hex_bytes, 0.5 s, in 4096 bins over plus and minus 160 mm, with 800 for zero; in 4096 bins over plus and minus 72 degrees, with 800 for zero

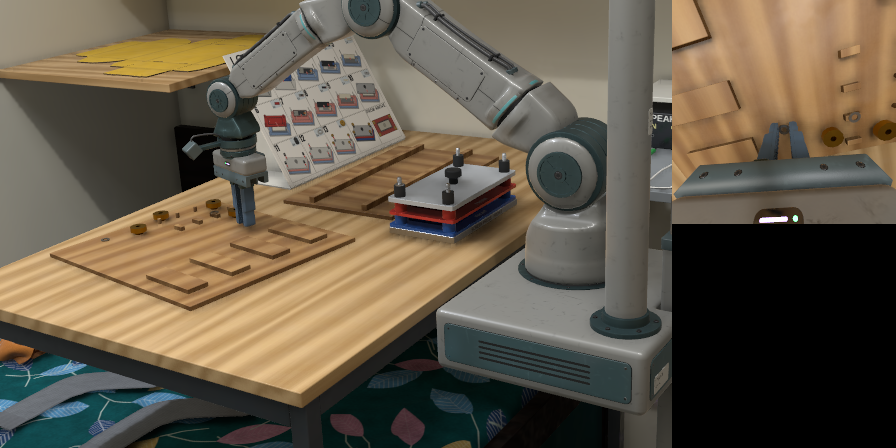R -205 593 1785, 0 100 0, -59 0 81, 15. Base. Camera 1461, -2 33 94, 100 7 0

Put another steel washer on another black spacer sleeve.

30B62661C8067FEA99E2C800800800
